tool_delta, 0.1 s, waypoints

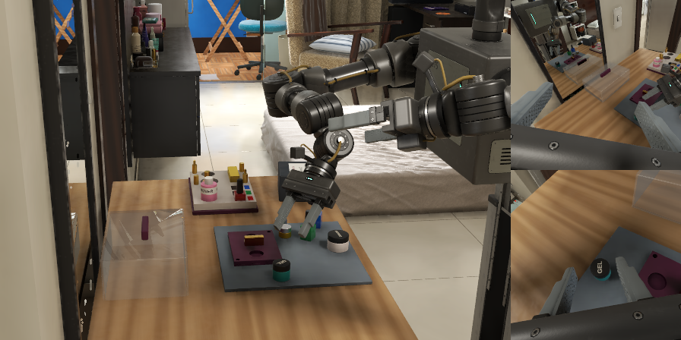R 81 623 1362, -45 67 -59, -79 1 61, 53. L 163 333 1102, -80 32 50, 59 38 71, 110. Base. Camera 1577, 0 34 94, 100 -1 0

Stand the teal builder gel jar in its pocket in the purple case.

R497501512499500500500 L501500500 B500500500
